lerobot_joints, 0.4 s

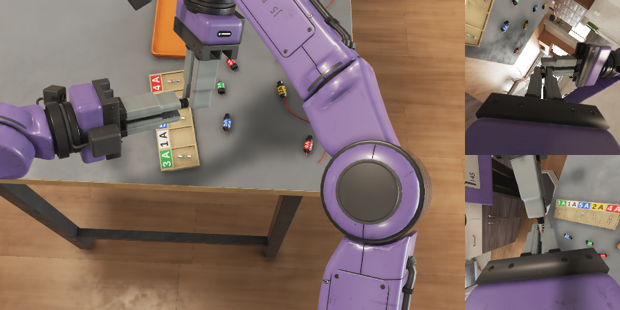R joints 117 20 60 52 87 151 -139, 527 -158 158, -54 22 -81, 82 36 -45, 11. L joints 99 34 84 106 -65 -16 -81, 511 -119 162, 25 -93 -28, 38 -17 91, 11. Torso joints 576. Camera 200 -170 769, 36 -4 -93, -11 -99 0
{"right_j1.pos": 117.1, "right_j2.pos": 20.3, "right_j3.pos": 59.6, "right_j4.pos": 52.0, "right_j5.pos": 87.3, "right_j6.pos": 151.3, "right_j7.pos": -139.0, "right_grip.pos": 12, "left_j1.pos": 99.5, "left_j2.pos": 33.6, "left_j3.pos": 84.3, "left_j4.pos": 105.7, "left_j5.pos": -65.1, "left_j6.pos": -16.1, "left_j7.pos": -81.2, "left_grip.pos": 11, "t1.pos": 576.2}

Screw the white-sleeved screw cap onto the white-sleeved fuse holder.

{"right_j1.pos": 117.2, "right_j2.pos": 20.2, "right_j3.pos": 59.4, "right_j4.pos": 52.0, "right_j5.pos": 87.3, "right_j6.pos": 151.6, "right_j7.pos": -139.3, "right_grip.pos": 0, "left_j1.pos": 88.7, "left_j2.pos": 33.6, "left_j3.pos": 96.0, "left_j4.pos": 105.5, "left_j5.pos": -75.8, "left_j6.pos": -24.8, "left_j7.pos": -138.3, "left_grip.pos": 0, "t1.pos": 574.8}
